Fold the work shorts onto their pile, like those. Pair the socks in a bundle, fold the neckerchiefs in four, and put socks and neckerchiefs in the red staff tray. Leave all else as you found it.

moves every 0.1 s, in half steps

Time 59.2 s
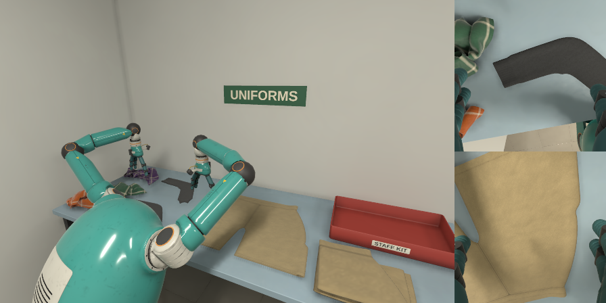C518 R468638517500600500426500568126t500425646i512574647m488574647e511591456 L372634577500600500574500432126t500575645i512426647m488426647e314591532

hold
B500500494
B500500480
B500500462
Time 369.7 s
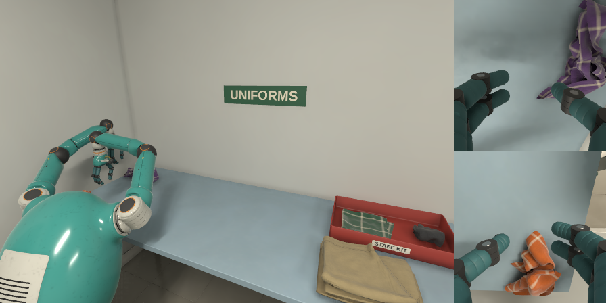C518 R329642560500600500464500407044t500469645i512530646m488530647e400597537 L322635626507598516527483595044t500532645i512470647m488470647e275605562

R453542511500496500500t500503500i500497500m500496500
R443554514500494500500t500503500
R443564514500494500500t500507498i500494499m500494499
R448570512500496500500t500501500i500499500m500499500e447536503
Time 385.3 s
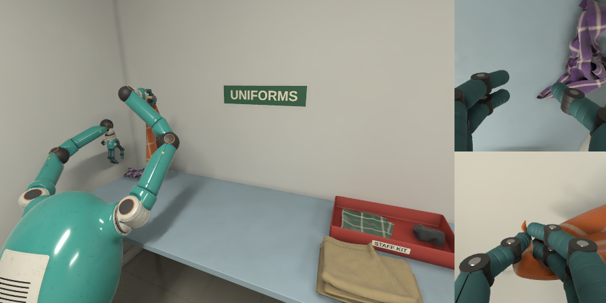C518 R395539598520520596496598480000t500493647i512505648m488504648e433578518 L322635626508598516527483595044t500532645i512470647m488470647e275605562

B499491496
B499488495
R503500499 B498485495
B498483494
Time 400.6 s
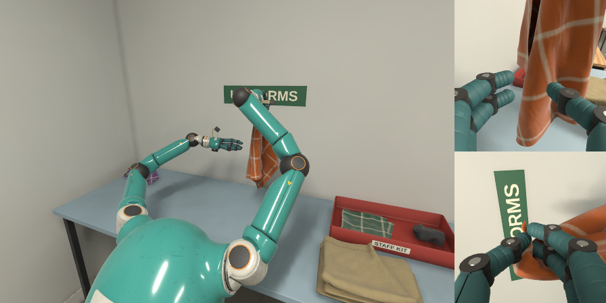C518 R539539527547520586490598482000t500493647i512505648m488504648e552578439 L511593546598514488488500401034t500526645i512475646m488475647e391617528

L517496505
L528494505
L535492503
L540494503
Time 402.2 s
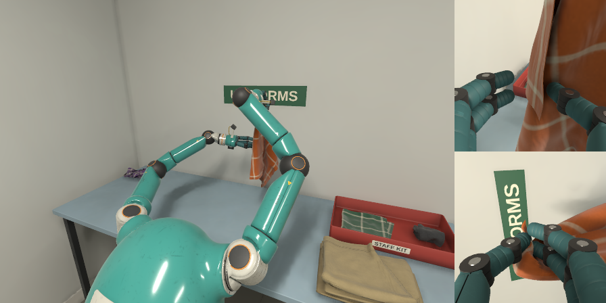C518 R539539527547520586490598482000t500493647i512505648m488504648e552578439 L531592548598514487487500401034t500526645i512475646m488475647e411616530

hold
hold
hold
hold
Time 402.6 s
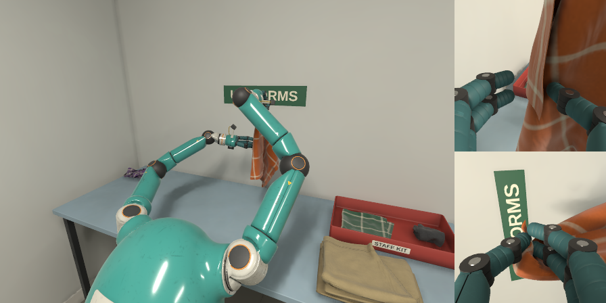C518 R539539527547520586490598482000t500493647i512505648m488504648e552578439 L531592548598514487487500401034t500526645i512475646m488475647e411616530

hold
hold
hold
hold
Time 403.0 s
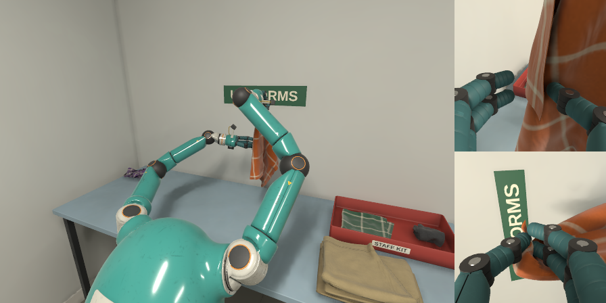C518 R539539527547520586490598482000t500493647i512505648m488504648e552578439 L531591548598514487487500401034t500526645i512475646m488475647e411616530

hold
hold
L493500497t500499501i500501500m500502500e488490497
L487500495502498501500t500496501i500505500m500505500e479492498
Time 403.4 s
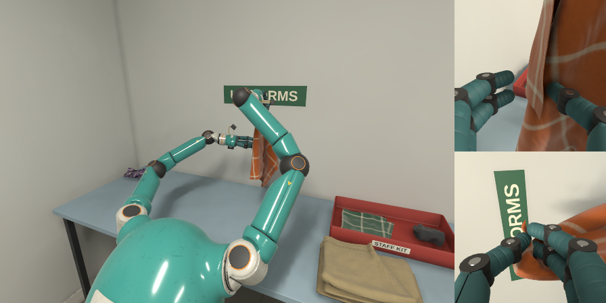C518 R539539527547520586490598482000t500493647i512505648m488504648e551578439 L531591548598514487487500401034t500526645i512475646m488475647e410615530

Le486496499
L497498497t500495500i500505500m500505500
Lt500494500i500505500m500505500
Lt500494500i500505500m500505500
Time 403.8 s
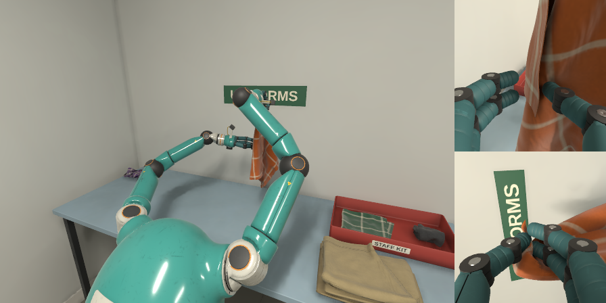C518 R539539527547520586490598482000t500493647i512505648m488504648e551578439 L529592547598514488488500401023t500521646i512481646m488481647e408614530

Lt500494500i500505500m500505500
L500500500t500494500i500505500m500506500
Lt500494500i500505500m500506500
Lt500494500i500505500m500506500
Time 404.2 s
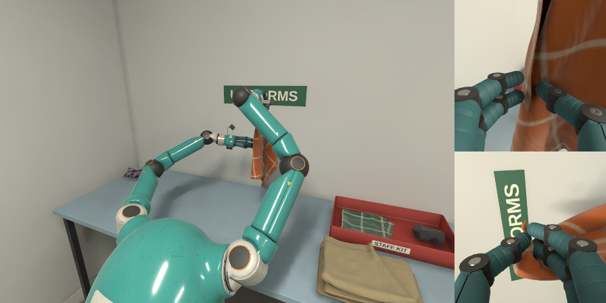C518 R539539526547520586490598482000t500493647i512505648m488504648e551578439 L529591547598514488488501401011t500514646i512485646m488486647e409614530

Lt500494500i500505500m500506500
Lt500494500i500505500m500506500
Lt500494500i500505500m500506500
Lt500494500i500505500m500506500
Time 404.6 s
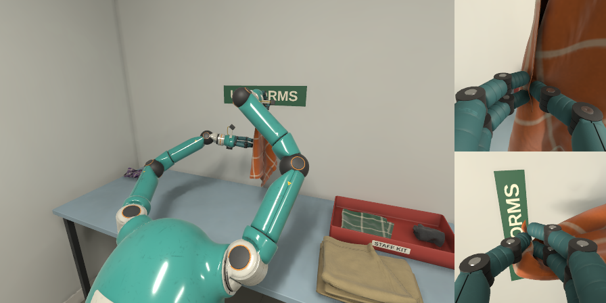C518 R539539527547520586490598482000t500493647i512505648m488504648e551578439 L529591547598514488488501401000t500507646i512492647m488494647e409614530

Lt500494500i500505500m500506500
Li500505500m500506499
Lt500497498i500507499
Lt500493497i500505498m500507497
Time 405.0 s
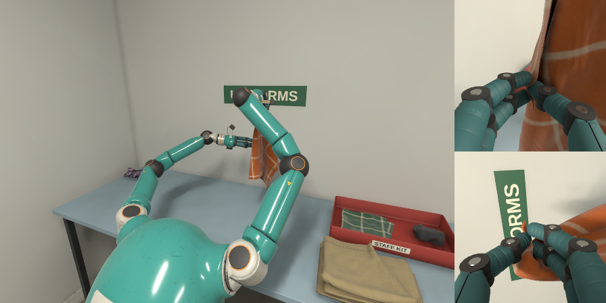C518 R539539527547520586490598482000t500493647i512505648m488504648e551578439 L529592547598514488488500401000t500505647i512494648m488495649e409614530

Lt500486493i500510495m500512494
Lt500480490i500513493m500516492
Lt500479488i500515492m500517491
hold
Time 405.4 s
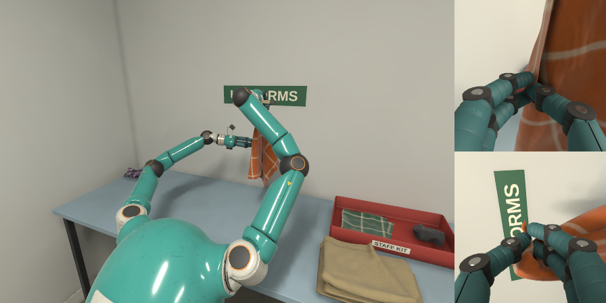C518 R539539527547520586490598482000t500493647i512505648m488504648e551578439 L529592547598514488488501401000t500503646i512496647m488497648e409614530

hold
Lt500483490
hold
hold
